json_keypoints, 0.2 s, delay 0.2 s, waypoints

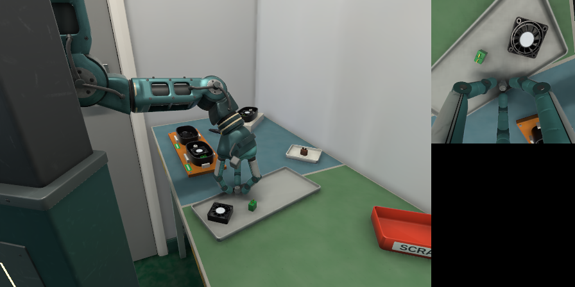R 199 -255 830, 0 0 -100, 38 92 0, 27, tips 0 -22 152, 19 11 152, -19 11 152. Base. Camera -333 -347 1210, 87 23 -43, 24 -97 -4
{"arm": {"points": [198.7, -254.5, 949.7, 189.6, -276.7, 829.8, 207.7, -232.8, 829.7], "thumb": [0.0, -22.2, 152.3], "index": [18.7, 10.8, 152.2], "middle": [-19.4, 11.2, 152.1]}, "base": [0.0, 0.0, 0.000]}

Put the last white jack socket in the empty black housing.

{"arm": {"points": [198.8, -254.3, 950.0, 191.6, -271.9, 830.1, 206.0, -237.3, 830.0], "thumb": [0.0, -16.1, 152.3], "index": [15.7, 9.3, 152.3], "middle": [-15.4, 9.2, 152.1]}, "base": [-0.2, 0.0, 0.000]}
